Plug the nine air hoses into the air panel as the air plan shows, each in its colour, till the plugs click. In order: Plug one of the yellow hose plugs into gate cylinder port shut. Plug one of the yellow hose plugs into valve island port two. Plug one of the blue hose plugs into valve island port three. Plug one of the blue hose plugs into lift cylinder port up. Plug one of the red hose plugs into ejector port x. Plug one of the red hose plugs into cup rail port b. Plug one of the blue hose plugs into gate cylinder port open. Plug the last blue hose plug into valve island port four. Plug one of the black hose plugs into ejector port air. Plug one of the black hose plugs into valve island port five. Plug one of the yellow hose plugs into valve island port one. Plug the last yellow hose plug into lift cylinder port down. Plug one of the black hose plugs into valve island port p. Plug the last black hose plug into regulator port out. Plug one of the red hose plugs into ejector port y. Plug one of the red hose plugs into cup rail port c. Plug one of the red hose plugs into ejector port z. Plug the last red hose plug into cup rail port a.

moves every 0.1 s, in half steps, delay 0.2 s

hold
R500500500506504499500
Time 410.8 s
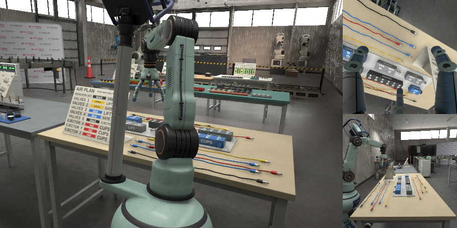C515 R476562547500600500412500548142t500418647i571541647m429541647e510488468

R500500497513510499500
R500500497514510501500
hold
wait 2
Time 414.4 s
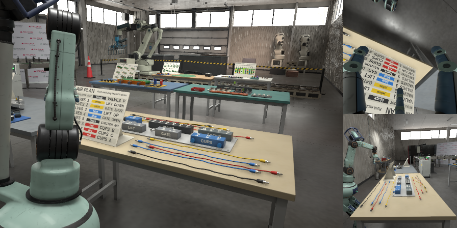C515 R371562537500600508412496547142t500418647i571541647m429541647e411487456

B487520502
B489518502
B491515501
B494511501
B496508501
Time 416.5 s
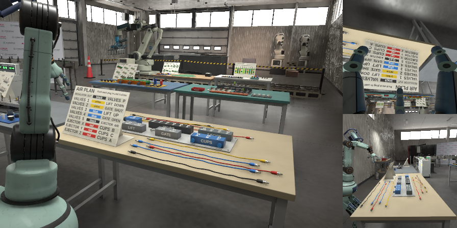C515 R371555538511590542428478566142t500418647i571541647m429541647e406484436

R520510507
R506504502
hold
hold
hold
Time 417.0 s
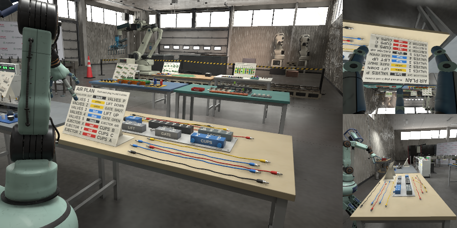C515 R378555540514588546431476568142t500418647i571541647m429541647e406484434

hold
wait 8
R499500502494526498500t500505500i495497500m505497500
R498500503485552497500t500512500i490494500m510494500
R495500506481560499500i490494500m510494500
R496500505482558501500t500509499i491495499m509495499
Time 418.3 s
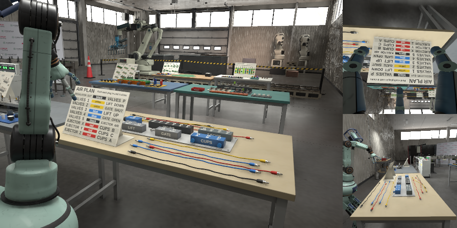C515 R378555539523589538444480581136t500424647i566538647m434538647e403485440

R499500502490536500500t500506500i491495500m509495500
Rt500506500i490495500m510495500
R501500498t500506500i490494500m510494500
Rt500507500i490494500m510494500
Rt500507500i490494500m510494500
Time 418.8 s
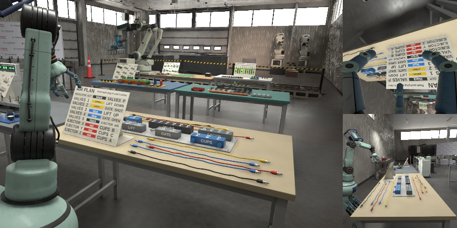C515 R378555540532592523469487594105t500436647i551530647m449530647e398486450

Rt500508500i490494499m510494499
Rt500508500i490494496m510494496 B502498500
Rt500509500i490494491m510494491 B510493500
Rt500509500i488493487m512493487 B520486500
Rt500511497i490494490m510494490 B530479501
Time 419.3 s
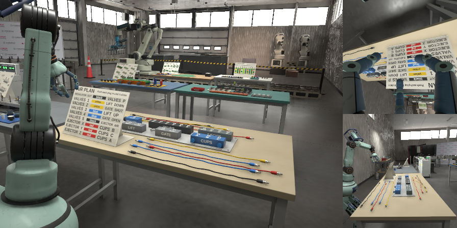C515 R379555540532592523469487594073t500448647i535520643m465520643e400486450

Rt500512492i490495494m510495494 B537473501
Rt500512489i497498498m503498498 B542470500
Rt500512489i496498499m504498499 B544468500
Rt500510493 B544468501
Rt500508497 B542469501
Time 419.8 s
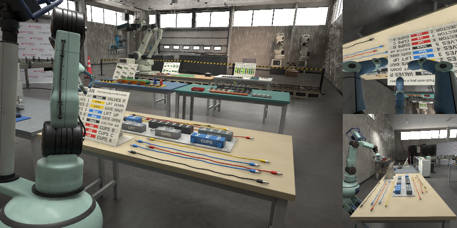C515 R401555553532592523469487594043t500467636i524514633m476514633e422486463

Rt500503501 B537473501
Rt500500502i491495496m509495496 B530479500
Rt500494501i499499500m501500500 B521485500
Rt500502498i501500501 B510493500
Rm496502502
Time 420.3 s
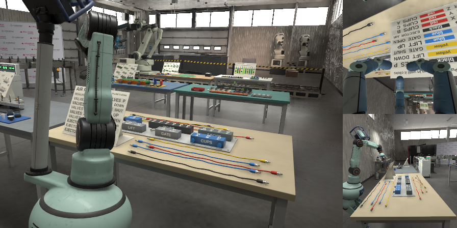C515 R421556565531592523469487594030t500472635i518510631m482510631e442486474

hold
B501500500
Rt500501500 B503498500
B504497500
B504496500
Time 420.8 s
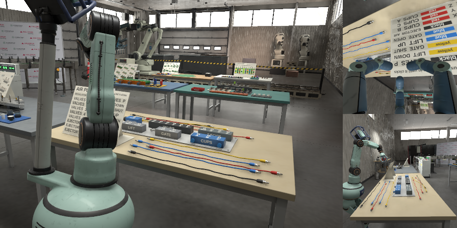C515 R421555565532592523468487594033t500475632i521512633m479512632e443486475

B505496500
B506496500
B507496500
B507495500
B507494500
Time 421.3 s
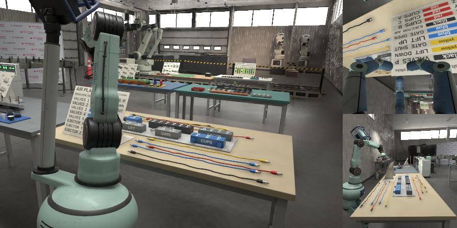C515 R425555567532592523468487594033t500475632i521512633m479512632e446486477

B507494500
B508494501
B509494501
B509494500
B508494500
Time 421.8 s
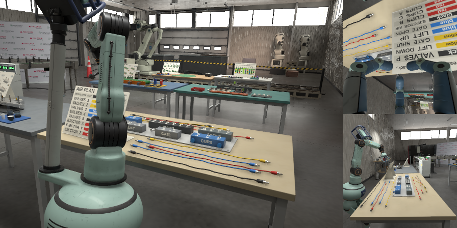C515 R429555569531592523468487594033t500475632i521512633m479512632e450486479

B508494500
B508494500
B509494500
B509494500
B508495500
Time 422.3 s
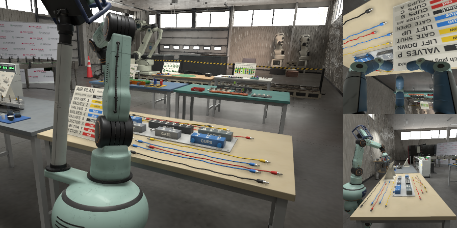C515 R434555572532592523468487594033t500475632i521512633m479512632e455486482

B507495500
B507495500
B506495500
B506495500
B506496500
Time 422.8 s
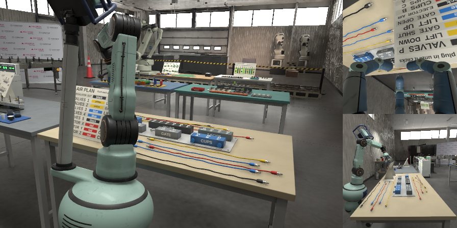C515 R438555575531592523468487594033t500475632i521512633m479512632e460486485

B505497500
B504497500
B503498500
B502498500
hold
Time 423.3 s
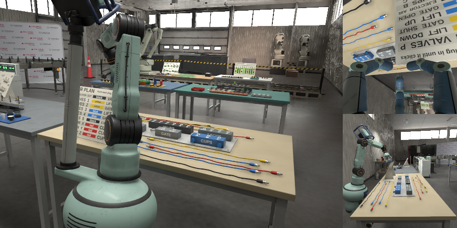C515 R441555576531592523468487594033t500475632i521512633m479512632e462486486

hold
hold
B501500500
hold
B502499500
